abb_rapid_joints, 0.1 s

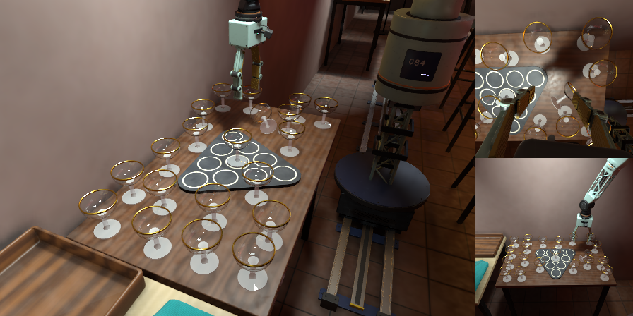R joints 47 52 102 1 26 52, 568 -579 176, 1 0 -100, -98 18 -1, 106. Torso joints 244. Base. Camera 1615 -165 647, -75 -33 -57, -40 92 0
MoveAbsJ [47.3,52.0,101.8,1.1,25.9,52.0], vmax, fine, tool0;
g_MoveTo 106.2;
Set_torso [243.8];
Set_base [0.0,0.0,0.0];

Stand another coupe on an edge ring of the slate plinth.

MoveAbsJ [50.8,51.4,104.7,0.3,24.1,54.1], vmax, fine, tool0;
Set_base [-0.1,0.0,0.0];
